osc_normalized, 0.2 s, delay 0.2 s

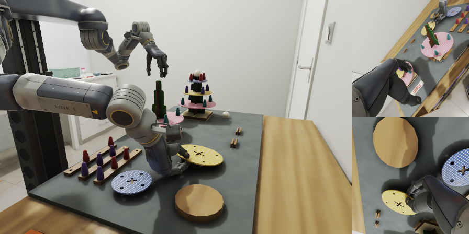R 642 -110 49, 32 89 -31, -10 -30 -95, 0, tips 17 42 122, 23 56 125, 6 55 123, -10 42 56, -22 42 51. L 334 308 220, 0 0 -100, -94 33 0, 81, tips 15 1 124, 23 -95 125, 6 -95 125, -10 -41 66, -22 -39 59. Base. Camera 822 -595 326, -38 88 -30, 92 39 0

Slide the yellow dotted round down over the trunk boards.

[0.001, -0.001, 0.075, 0.052, -0.014, 0.001, 1.00, 0.000, 0.000, 0.000, 0.000, 0.000, 0.000, 0.000, 0.000, 0.000, 0.000, 0.000, 0.000, 0.000, 0.000, 0.000, 0.000, 0.000, 0.000, 0.000, 0.000, 0.000, -0.69, 0.000, 0.000, 0.000, 0.000, 0.000, 0.000, 0.000, 0.000, 0.000, 0.000, 0.000, 0.000, 0.000, 0.000, 0.000, 0.000, 0.000, 0.000]
